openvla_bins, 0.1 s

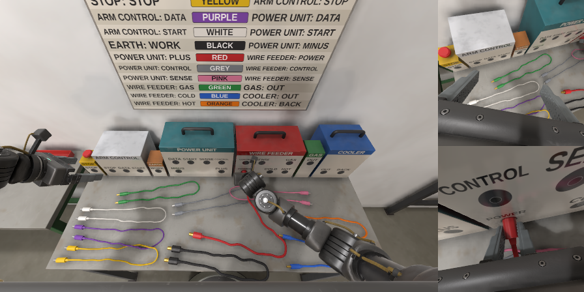R 117 135 871, 1 1 100, 100 1 -1, 22. L -416 70 590, 28 12 95, 88 38 -30, 110. Base. Head 0 51. Camera 820, 0 -62 -78

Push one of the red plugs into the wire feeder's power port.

128 127 130 128 128 128 0 128 128 128 128 128 128 255 128 128 128 128 128
